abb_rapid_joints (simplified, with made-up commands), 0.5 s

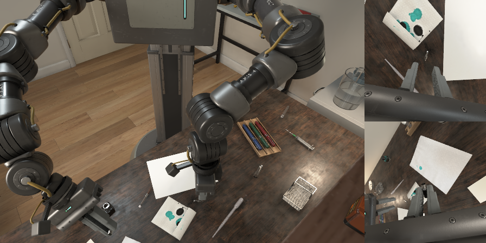R joints 79 16 -90 50 -47 21 -73, 713 -62 137, 19 65 -73, 41 -73 -54, 9. L joints 90 15 -116 81 -64 4 -109, 566 155 71, 0 0 -100, -100 -7 0, 30. Torso joints 734. Base. Camera 924 124 707, -70 -5 -71, -7 100 0
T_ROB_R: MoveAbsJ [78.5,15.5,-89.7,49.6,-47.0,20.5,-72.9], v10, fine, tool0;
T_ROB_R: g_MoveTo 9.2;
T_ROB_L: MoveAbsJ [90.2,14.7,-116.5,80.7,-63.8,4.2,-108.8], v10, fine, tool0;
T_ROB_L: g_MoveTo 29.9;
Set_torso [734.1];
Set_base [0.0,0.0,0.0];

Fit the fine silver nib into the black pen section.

T_ROB_R: MoveAbsJ [78.5,15.5,-89.7,49.5,-47.0,20.6,-72.9], v10, fine, tool0;
T_ROB_R: g_MoveTo 0.0;
T_ROB_L: MoveAbsJ [88.3,14.0,-117.2,78.8,-62.6,3.6,-110.0], v30, fine, tool0;
